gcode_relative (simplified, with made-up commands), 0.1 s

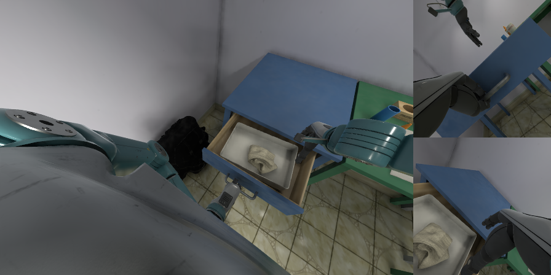R 522 -98 203, 0 0 -100, 100 8 0, 96, tips 15 -10 124, 21 104 125, 4 104 125. L 331 19 24, 57 1 -82, -82 0 -57, 0, tips 16 -43 123, 23 -51 125, 5 -47 124. Base. Camera 160 40 606, 44 30 -85, 57 -82 0

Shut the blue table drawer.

T1 G91 G1 X0.5 Y0.3 Z0.5
T2 G91 G1 X0.0 Y0.0 Z0.0 A0.0 B0.0 C0.0 S0.1
